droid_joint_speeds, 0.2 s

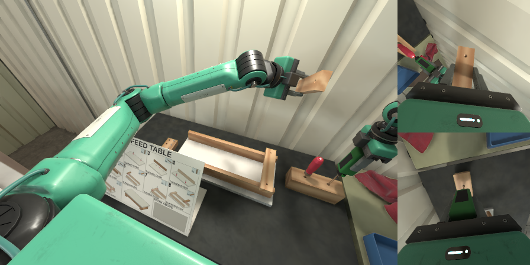R joints 91 52 -91 93 -90 90 132, 628 -330 222, -1 -1 -100, -100 1 1, 42. L joints 80 24 -66 101 -126 47 141, 682 -86 428, 59 -73 -34, 49 -2 87, 43. Torso joints 710. Base. Head 23 44. Camera 133 31 665, 66 29 -69, 39 -92 0

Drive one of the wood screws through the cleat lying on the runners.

[0.20, -0.02, 0.12, -0.03, 0.14, 0.27, -0.01, 0.71, 0.00, 0.00, 0.00, 0.00, 0.00, 0.00, 0.00, 0.70, 0.000, 0.000, 0.000, 0.00, 0.00, 0.00]
